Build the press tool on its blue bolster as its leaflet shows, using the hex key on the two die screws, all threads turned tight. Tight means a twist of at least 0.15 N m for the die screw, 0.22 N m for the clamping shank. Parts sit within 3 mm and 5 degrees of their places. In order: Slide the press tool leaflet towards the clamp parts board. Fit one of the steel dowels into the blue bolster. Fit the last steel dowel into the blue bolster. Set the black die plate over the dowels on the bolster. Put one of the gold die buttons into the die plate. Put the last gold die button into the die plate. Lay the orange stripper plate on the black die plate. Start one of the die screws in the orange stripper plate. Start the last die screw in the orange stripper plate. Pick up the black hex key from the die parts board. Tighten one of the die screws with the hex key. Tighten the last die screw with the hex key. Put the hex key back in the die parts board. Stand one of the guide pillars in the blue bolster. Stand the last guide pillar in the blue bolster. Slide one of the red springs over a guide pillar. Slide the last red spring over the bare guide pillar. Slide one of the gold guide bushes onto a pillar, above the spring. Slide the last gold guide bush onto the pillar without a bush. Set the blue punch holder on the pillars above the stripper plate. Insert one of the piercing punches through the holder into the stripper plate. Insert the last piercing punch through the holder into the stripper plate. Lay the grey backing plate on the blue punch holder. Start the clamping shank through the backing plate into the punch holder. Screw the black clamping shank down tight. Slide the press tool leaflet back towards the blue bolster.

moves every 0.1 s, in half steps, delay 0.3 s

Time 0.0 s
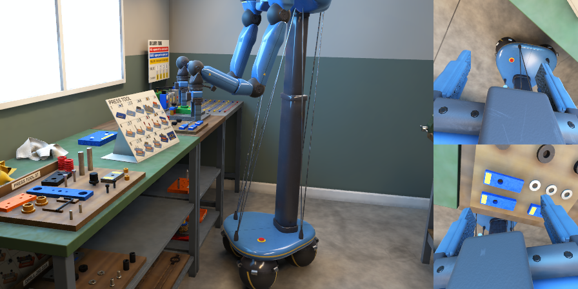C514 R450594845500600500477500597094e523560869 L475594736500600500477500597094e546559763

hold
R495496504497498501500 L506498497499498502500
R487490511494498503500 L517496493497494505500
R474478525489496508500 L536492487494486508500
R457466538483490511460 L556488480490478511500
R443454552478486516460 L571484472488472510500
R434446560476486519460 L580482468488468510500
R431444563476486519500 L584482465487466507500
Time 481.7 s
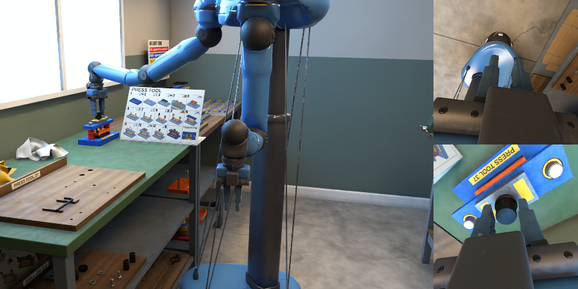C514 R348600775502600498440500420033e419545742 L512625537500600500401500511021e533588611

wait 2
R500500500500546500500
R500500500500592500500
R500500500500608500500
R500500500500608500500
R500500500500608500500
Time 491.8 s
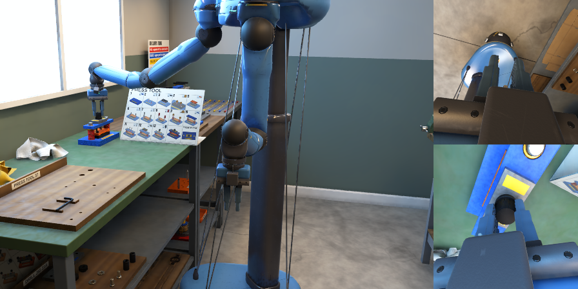C514 R348600775499600503595500531027e421548740 L512625537500600500401500511021e533588611

R500500500500608500500
R500500500500608500500
R500500500500608500500
R500500500500608500500
R500500500500608500500
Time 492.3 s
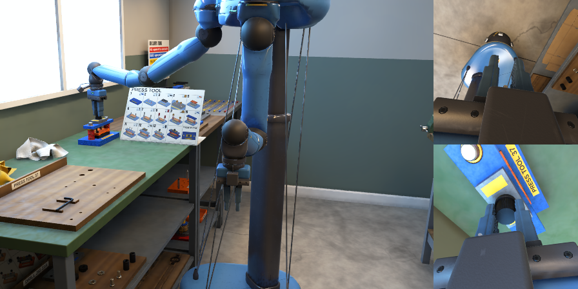C514 R348601775502600502575500434027e420546740 L512625537500600500401500511021e533588611

R500500500500602500500
R500500500500570500500
R500500500500536500510
R500500500500514500509
hold
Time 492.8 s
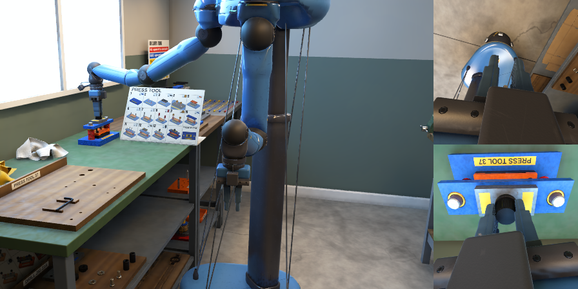C514 R348601775503600500487500401027e419545741 L512625536500600500401500511021e533588611

hold
R500498500500492500500
R500498500500456500500
R500500500500418500500
R501500498500402500500
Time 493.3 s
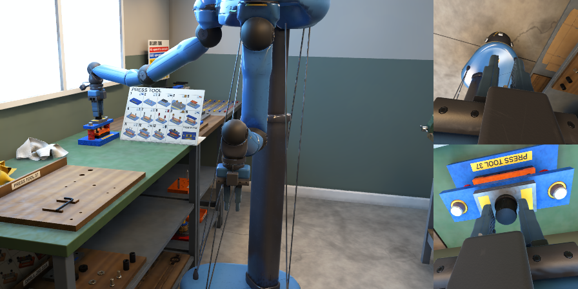C514 R348601775503600499478500402036e419544741 L512625537500600500401500511021e533588611

R500500500500398500500
R500500500500398500500
R500500500500398500500
R500500500500398500500
R500500500500398500500
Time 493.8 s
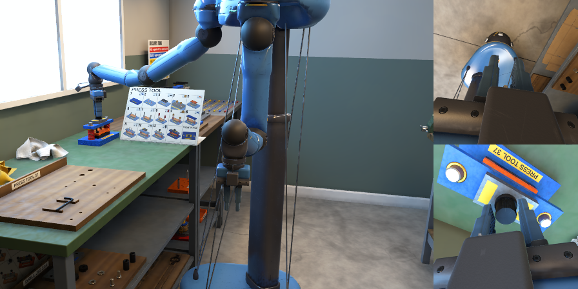C514 R348601775502600502555500417036e419545741 L512625536500600500401500511021e533588611

R500498500500398500500
R500498500500396500500
R502500501500398500500
R502500501500398500500
R500500500500398500500
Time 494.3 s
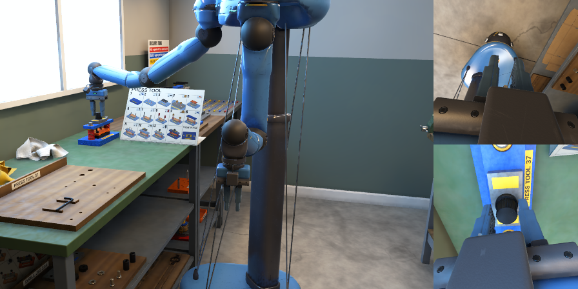C514 R348600775500600503600500499036e420547740 L512625537500600500401500511021e533588611

R500500500500398500500
R500498500500398500500
R500498500501398498500
R501498498501396498500
R501500498500396500500
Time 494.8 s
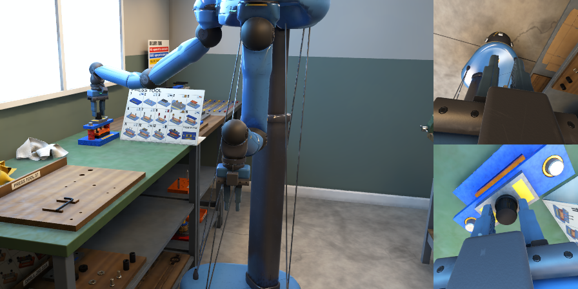C514 R348601775497600502557500582036e422549740 L512625537500600500401500511021e533588611

R500500500500398500500
R500500500500398500500
R500498500500398500500
R500500500500398500500
R500500500500398500500
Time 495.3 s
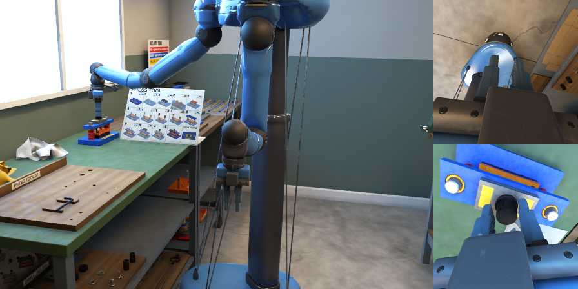C514 R348601775498600499463500593036e421549741 L512625537500600500401500511021e533588611

R502500501500398500500
R502498501500396500500
R500498500500398500500
R501500498500398500500
R501500498500398500500
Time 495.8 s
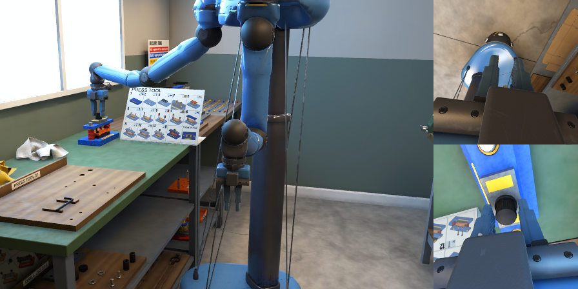C514 R348601775499600497402500522036e420547742 L512625537500600500401500511021e533588611

R500500500500398500500
R500498500500404500500
R500498500500440500500
hold
hold
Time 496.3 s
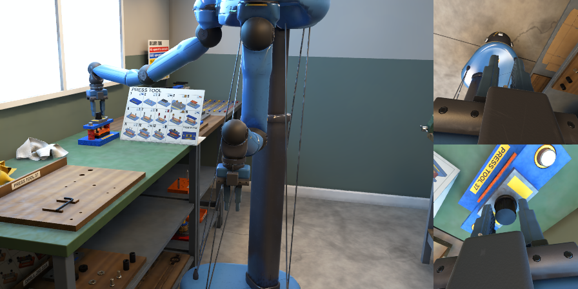C514 R348601775502600498427500432036e419545742 L512625537500600500401500511021e533588611

R502500501500500500464
hold
hold
hold
hold
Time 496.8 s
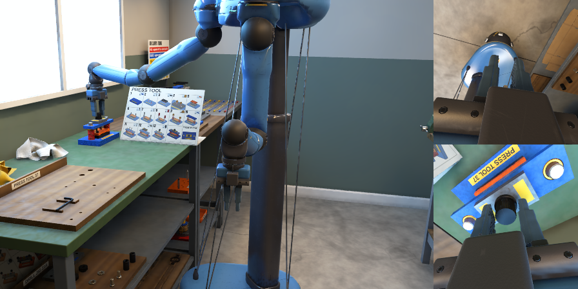C514 R348601775503600498440500420035e419544742 L512625537500600500401500511021e533588611

hold
R500500500500546500500
R500500500502592501500
R500500500502608501500
R500500500500608500500
R500500500500608500500
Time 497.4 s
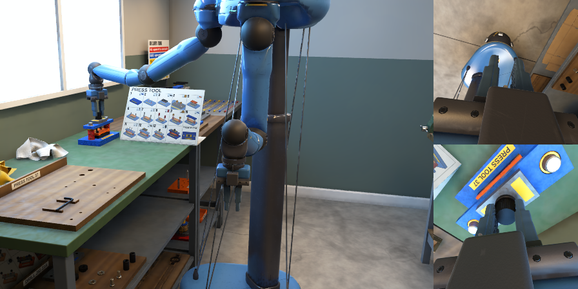C514 R348601775502600498422500437027e419545742 L512625537500600500401500511021e533588611

R500500500500610500500
R500500500500610500500
R500500500500608500500
R500500500500608500500
R500500500500608500500
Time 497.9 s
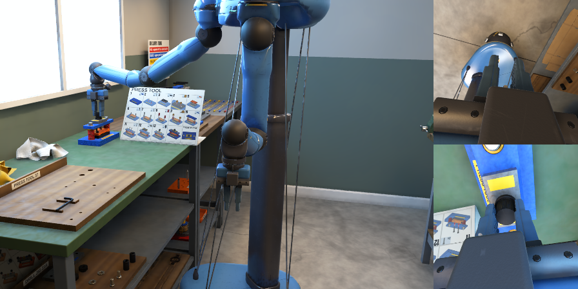C514 R348601775499600498406500534027e420546742 L512625537500600500401500511021e533588611

R500500500500610500500
R500500500500610500500
R500500500500608500500
R500500500500608500500
R500500500500608500500
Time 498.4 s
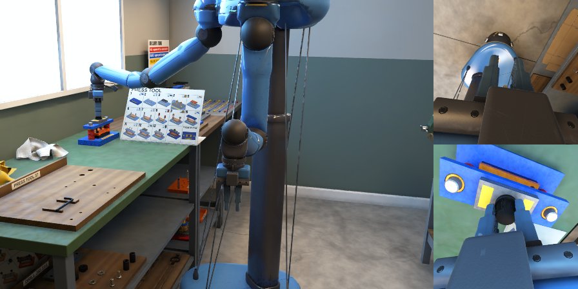C514 R348601775498600499482500598027e421548741 L512625537500600500401500511021e533588611

R501500498500608500500
R501500498500610500500
R500500500500608500500
R500500500500608500500
R501500498500608500500
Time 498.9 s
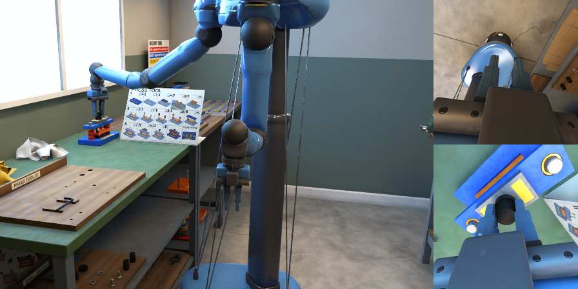C514 R348601775498600502575500566027e421549740 L512625537500600500401500511021e533588611

R501500498500610500500
R501500498500610500500
R501500498500608500500
R500500500500608500500
R500500500500608500500
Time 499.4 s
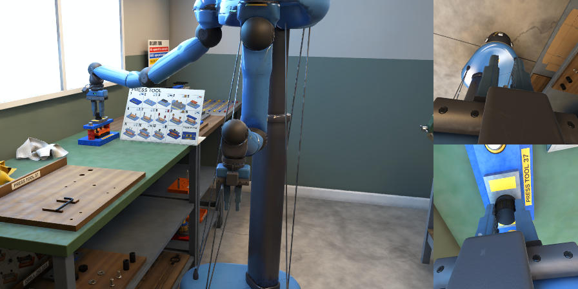C514 R348601775501600503595500469027e420547740 L512625537500600500401500511021e533588611

R500500500500610500500
R498500499500610500500
R499500497500602500500
R500500500500570500500
R500500500500536500510
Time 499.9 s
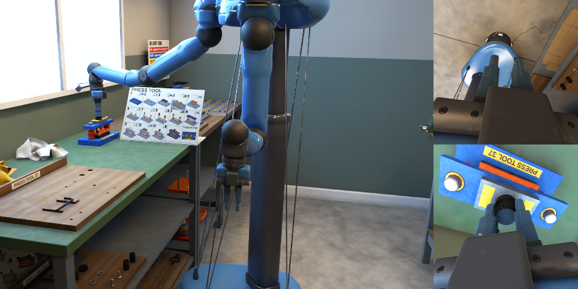C514 R348601775503600501522500402027e419545741 L512625537500600500401500511021e533588611

R500500500500514500509
hold
hold
hold
hold
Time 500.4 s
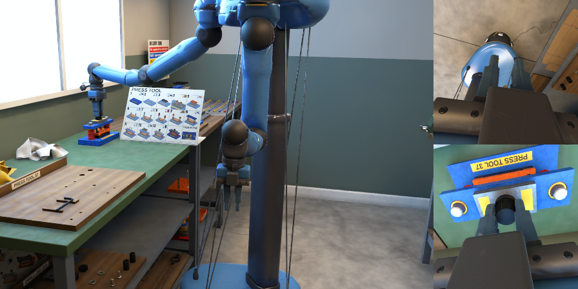C514 R348601775503600500477500403027e419545741 L512625536500600500401500511021e533588611

R500498500500492500500
R500498500500454500500
R500498500500412500500
R500500500500394500500
R500500500500392500500
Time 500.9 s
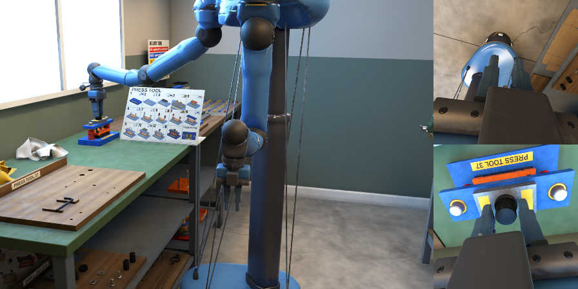C514 R348601775503600500484500401036e419545741 L512625537500600500401500511021e533588611

R500500500500392500500
R500500500500390500500
R502500501500390500500
R502498501500392500500
R500498500500392500500
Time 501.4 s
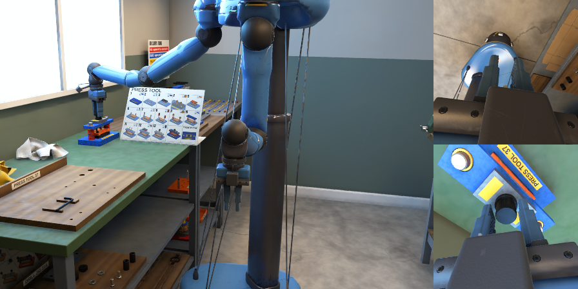C514 R348601775502600502574500433036e419546740 L512625537500600500401500511021e533588611

R500500500500392500500
R500500500500390500500
R500500500500390500500
R500500500501392498500
R500500500501392498500
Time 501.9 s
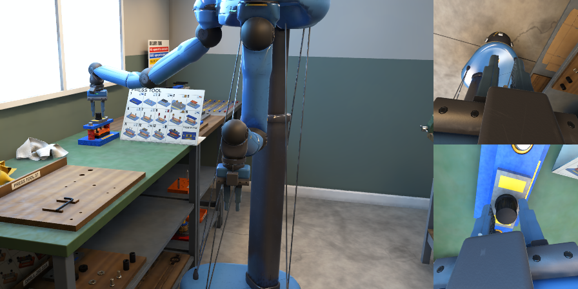C514 R348601775499600503595500530036e421548740 L512625537500600500401500511021e533588611

R500498500500392500500
R500498500500392500500
R501500498500392500500
R501500498500390500500
R500500500500390500500
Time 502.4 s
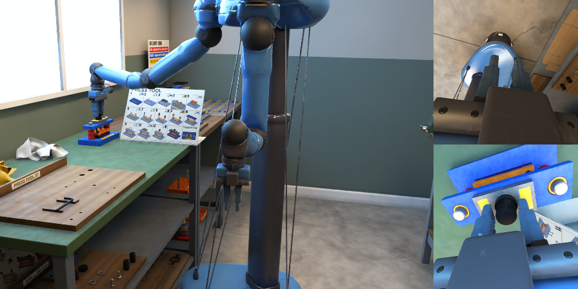C514 R348601775497600501522500597036e421549740 L512625537500600500401500511021e533588611

R500498500500400500500
R500498500500438500500
R500500500500478500500
hold
R501500498500500500464
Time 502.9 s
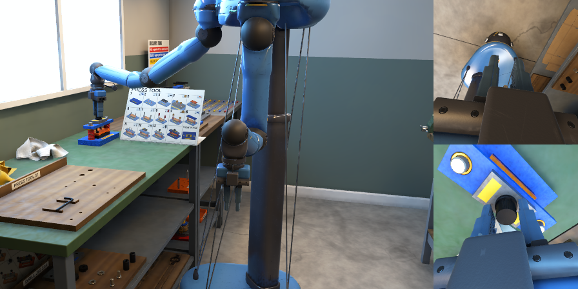C514 R348601775498600498432500574036e421548741 L512625537500600500401500511021e533588611

hold
hold
hold
hold
hold
hold
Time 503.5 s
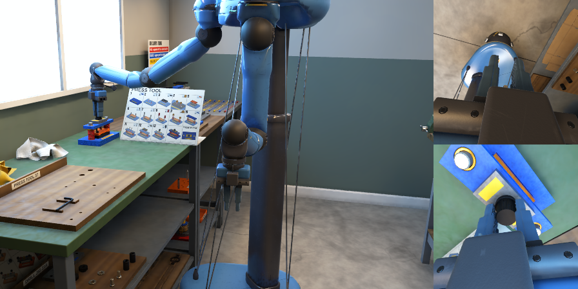C514 R348601775498600498429500571027e421548741 L512625537500600500401500511021e533588611

hold
R502500501500546500500
R502500501500592500500
R502500501500606500500
R502500501500606500500
R503500499500608500500
R501500498500608500500
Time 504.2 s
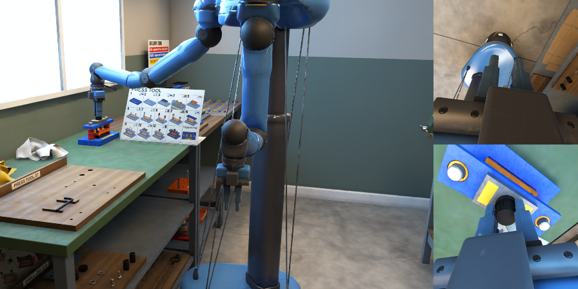C514 R348601775498600499457500590027e421548741 L512625537500600500401500511021e533588611

R501500498500608500500
R501500498500606500500
R501500498500606500500
R501500498500608500500
R501500498500608500500
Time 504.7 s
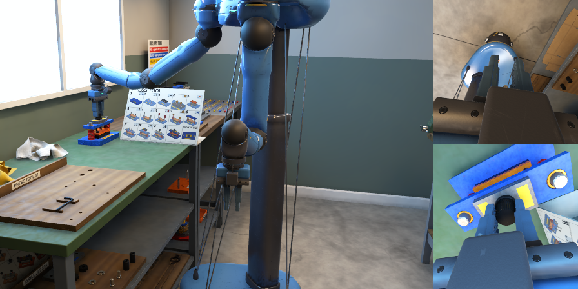C514 R348601775498600502555500584027e421549740 L512625537500600500401500511021e533588611

R501500498500608500500
R500500500500612500500
R501500503500604500500
R501500503500572500500
R502498501500538500500
